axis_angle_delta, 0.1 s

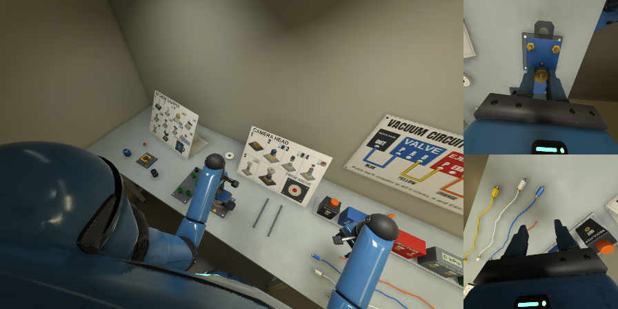R 437 -278 162, 0 0 -100, 71 70 0, 54. L 443 270 142, 0 0 -100, -98 19 0, 27. Base. Camera 100 34 916, 57 28 -77, 44 -90 0

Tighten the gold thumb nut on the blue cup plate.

right position: 0.0 0.0 0.0
left position: -0.1 0.0 0.0; rotation: 0.00 0.00 -1.00 27.0; gripper: 0.0
base: 0.0 0.0 0.0
